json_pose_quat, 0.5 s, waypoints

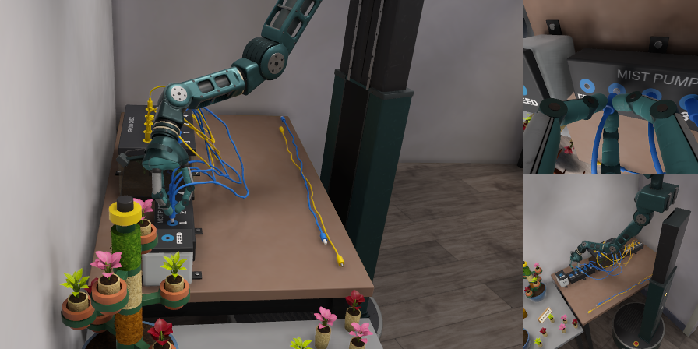R 563 194 873, -3 32 -95, -77 -61 -19, 8, tips 0 -14 151, 10 6 150, -10 6 151. Base. Camera 954 1228 1529, -46 -77 -45, -88 47 8
{"arm": {"position": [0.563, 0.194, 0.873], "rotation": [0.143, -0.894, 0.417, 0.082], "gripper": 0.008, "thumb": [0.000, -0.014, 0.151], "index": [0.010, 0.006, 0.150], "middle": [-0.010, 0.006, 0.151]}, "base": [0.000, 0.000, 0.000]}

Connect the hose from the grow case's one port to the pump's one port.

{"arm": {"position": [0.561, 0.196, 0.860], "rotation": [0.133, -0.896, 0.418, 0.074], "gripper": 0.012, "thumb": [0.000, 0.008, 0.138], "index": [-0.016, -0.009, 0.130], "middle": [0.016, -0.009, 0.130]}, "base": [0.000, 0.000, -0.001]}
